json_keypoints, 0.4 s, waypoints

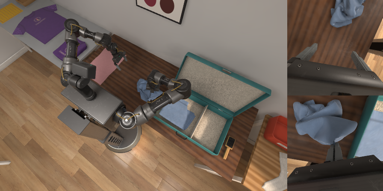R 439 -204 166, 8 4 -100, 40 -92 -1, 2. L 492 169 234, 4 -34 -94, -99 -13 1, 110. Base. Camera -15 -450 1261, 31 24 -92, 56 -83 -3
{"right": {"points": [429.7, -208.7, 285.2, 434.4, -193.8, 165.7, 443.2, -214.2, 165.5]}, "left": {"points": [487.8, 209.3, 347.4, 427.6, 160.5, 235.1, 556.5, 177.2, 233.9]}, "base": [0.0, 0.0, 0.000]}

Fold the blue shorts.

{"right": {"points": [436.0, -191.1, 345.4, 447.4, -172.2, 227.0, 457.5, -189.5, 226.9]}, "left": {"points": [481.0, 262.8, 359.4, 420.9, 197.9, 255.3, 550.3, 210.5, 254.1]}}
